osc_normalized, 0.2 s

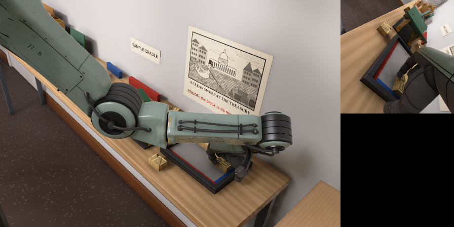R 326 -511 41, 23 -12 -96, 48 87 1, 45, tips 19 12 148, 19 99 150, 8 53 81, -13 50 71. Base. Camera -346 -541 646, 80 25 -55, 32 -95 5

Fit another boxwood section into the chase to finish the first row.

[0.016, -0.060, -0.005, 0.000, 0.000, 0.000, 0.23, 0.000, 0.000, 0.000, 0.000, 0.000, 0.000, 0.000, -0.006, 0.022, 0.000, -0.004, 0.023, 0.000, 0.000, 0.000]
